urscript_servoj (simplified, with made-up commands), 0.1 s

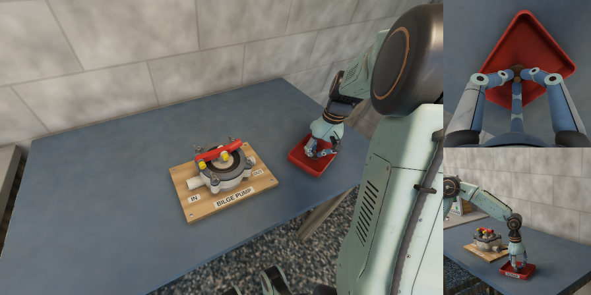R joints 42 17 103 10 52 -79, 343 -310 29, 0 0 -100, 85 52 0, 15, tips 0 -15 145, 14 8 145, -14 7 145. Torso joints 156. Base. Camera 55 177 546, 62 -28 -73, -41 -91 0
servoj([0.7312, 0.2922, 1.7954, 0.1687, 0.9089, -1.3746])
rq_move(228)
set_thumb([0.000, -0.015, 0.145])
set_index([0.014, 0.008, 0.145])
set_middle([-0.014, 0.007, 0.145])
set_torso([0.156])
set_base([0.000, 0.000, 0.0000])

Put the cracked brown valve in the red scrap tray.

servoj([0.7339, 0.2796, 1.7844, 0.1661, 0.9324, -1.3725])
rq_move(217)
set_thumb([0.000, -0.019, 0.146])
set_index([0.017, 0.009, 0.145])
set_middle([-0.017, 0.009, 0.145])
set_base([0.000, 0.000, -0.0003])
